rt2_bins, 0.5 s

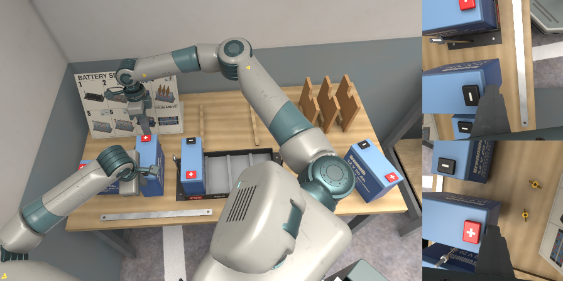R 674 -66 198, -19 14 -97, 77 -60 -23, 0. L 515 66 203, 19 -14 -97, -76 60 -23, 0. Base. Camera 22 132 1072, 44 -33 -84, -67 -74 -6

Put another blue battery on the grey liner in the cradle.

0 121 118 212 129 128 128 255 119 119 211 128 128 128 254 128 128 128
